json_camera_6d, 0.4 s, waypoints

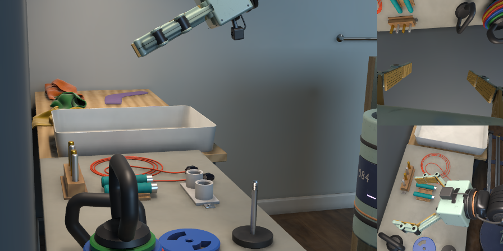R -107 -151 1140, -86 50 -5, 12 11 -99, 176. Camera 494, 2 -97 -23
{"arm": {"position": [-0.107, -0.151, 1.140], "rotation": [0.488, 0.858, 0.160, 0.123, 0.114, -0.986], "gripper": 0.176}}

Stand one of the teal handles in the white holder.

{"arm": {"position": [-0.109, -0.148, 1.153], "rotation": [0.500, 0.847, 0.180, 0.103, 0.148, -0.984], "gripper": 0.176}}
